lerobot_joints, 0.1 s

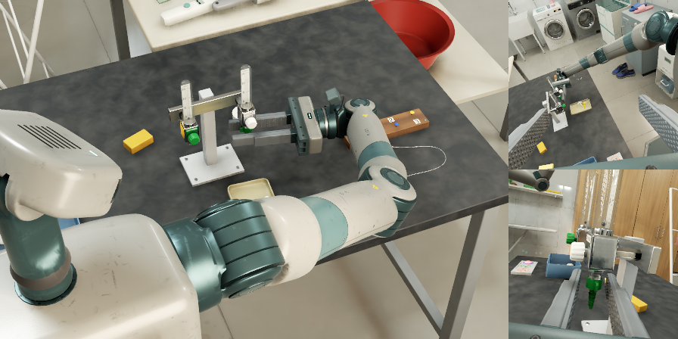R joints 28 54 -25 49 -30 94 -105, 587 -470 140, 28 96 1, 96 -28 0, 35. L joints 83 33 -33 107 -54 87 -24, 468 60 584, -21 -83 -51, -95 31 -11, 128. Torso joints 749. Camera -565 27 1329, 63 -29 -72, -43 -90 -1
{"right_j1.pos": 27.8, "right_j2.pos": 53.7, "right_j3.pos": -25.4, "right_j4.pos": 48.8, "right_j5.pos": -29.7, "right_j6.pos": 94.1, "right_j7.pos": -105.4, "right_grip.pos": 28, "left_j1.pos": 83.0, "left_j2.pos": 33.5, "left_j3.pos": -32.6, "left_j4.pos": 106.6, "left_j5.pos": -53.8, "left_j6.pos": 87.2, "left_j7.pos": -23.9, "left_grip.pos": 100, "t1.pos": 749.1}

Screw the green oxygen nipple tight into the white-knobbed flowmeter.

{"right_j1.pos": 16.8, "right_j2.pos": 57.4, "right_j3.pos": -20.3, "right_j4.pos": 61.0, "right_j5.pos": -24.3, "right_j6.pos": 78.7, "right_j7.pos": -105.2, "right_grip.pos": 33, "left_j1.pos": 83.0, "left_j2.pos": 33.5, "left_j3.pos": -32.6, "left_j4.pos": 106.7, "left_j5.pos": -53.8, "left_j6.pos": 87.2, "left_j7.pos": -23.8, "left_grip.pos": 100, "t1.pos": 749.5}
